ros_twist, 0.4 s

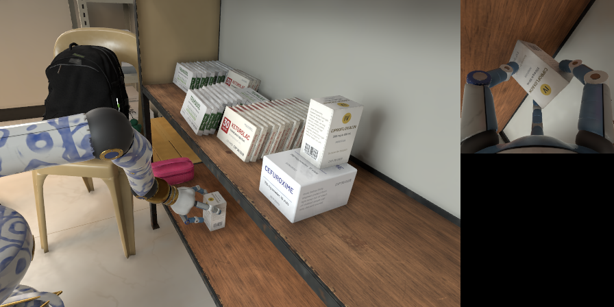R 696 163 69, 80 0 -60, 60 -2 80, 76, tips 0 -43 147, 42 24 147, -40 23 147. Camera 342 -559 732, 44 75 -48, 88 -48 6

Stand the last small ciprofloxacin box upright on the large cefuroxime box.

twist: {linear: {x: 0.000, y: 0.000, z: 0.000}, angular: {x: 0.00, y: 0.00, z: 0.00}}
gripper: {position: 0.071}
thumb: {thumb_x: 0.000, thumb_y: 0.015, thumb_z: 0.000}
index: {index_x: 0.000, index_y: 0.000, index_z: 0.000}
middle: {middle_x: 0.000, middle_y: 0.000, middle_z: 0.000}
